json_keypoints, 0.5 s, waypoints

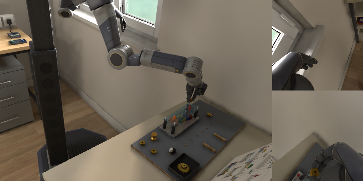R 471 -462 104, 0 1 -100, 86 50 1, 14, tips 15 32 124, 23 62 125, 6 61 125, -10 42 56, -22 42 51. L 315 177 253, -16 6 -98, -92 34 17, 96, tips 15 12 123, 21 -106 124, 4 -106 125, -13 -107 122, -28 -104 102. Base. Camera -163 -1142 671, 39 76 -53, 91 -41 8
{"right": {"points": [470.6, -463.2, 224.3, 456.3, -471.0, 104.2, 485.6, -454.0, 104.4], "thumb": [15.0, 32.2, 124.1], "index": [23.4, 61.6, 125.2], "middle": [5.8, 60.7, 125.0], "ring": [-9.8, 42.0, 56.0], "little": [-21.7, 41.7, 50.9]}, "left": {"points": [334.7, 170.3, 370.8, 261.3, 196.9, 262.8, 368.6, 157.8, 242.5], "thumb": [15.0, 12.1, 123.1], "index": [21.1, -105.7, 124.2], "middle": [4.0, -106.2, 125.3], "ring": [-12.5, -106.9, 121.6], "little": [-28.1, -104.4, 102.2]}, "base": [0.0, 0.0, 0.000]}

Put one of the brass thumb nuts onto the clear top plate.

{"right": {"points": [470.9, -463.7, 218.9, 462.3, -468.1, 98.9, 479.8, -458.0, 98.9], "thumb": [15.5, 45.0, 120.1], "index": [22.3, 55.6, 123.5], "middle": [5.6, 54.5, 122.3], "ring": [-10.6, 41.8, 55.8], "little": [-21.4, 41.5, 51.1]}, "left": {"points": [334.2, 170.3, 370.9, 260.9, 196.9, 262.9, 368.2, 157.7, 242.7]}}
